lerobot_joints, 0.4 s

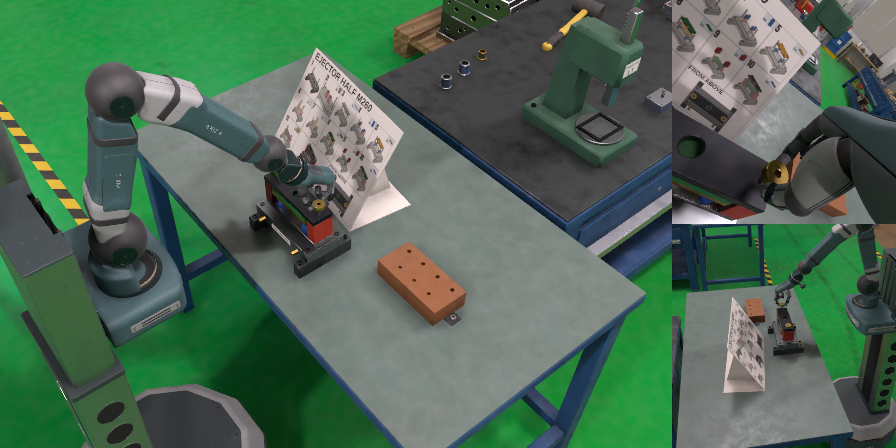R joints 12 5 133 4 0, 500 -75 194, 1 0 -100, 98 -20 1, 12, tips 15 28 124, 15 66 125, 7 44 63. Torso joints 644. Base. Camera -210 -1077 1411, 42 55 -72, 79 -61 -1
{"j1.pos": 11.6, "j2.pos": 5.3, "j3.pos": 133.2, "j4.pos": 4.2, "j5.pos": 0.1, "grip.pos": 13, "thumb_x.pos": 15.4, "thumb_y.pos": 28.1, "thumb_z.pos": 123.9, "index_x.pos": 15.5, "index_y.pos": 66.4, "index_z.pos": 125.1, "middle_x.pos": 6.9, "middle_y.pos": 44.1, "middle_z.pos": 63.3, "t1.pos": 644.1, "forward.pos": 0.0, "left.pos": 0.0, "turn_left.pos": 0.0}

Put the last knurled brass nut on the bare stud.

{"j1.pos": 11.6, "j2.pos": 6.3, "j3.pos": 133.7, "j4.pos": 2.4, "j5.pos": 0.1, "grip.pos": 0, "thumb_x.pos": 15.4, "thumb_y.pos": 36.7, "thumb_z.pos": 121.9, "index_x.pos": 16.1, "index_y.pos": 58.5, "index_z.pos": 123.4, "middle_x.pos": 6.9, "middle_y.pos": 44.1, "middle_z.pos": 63.2, "t1.pos": 644.2, "forward.pos": 0.0, "left.pos": 0.0, "turn_left.pos": 0.0}
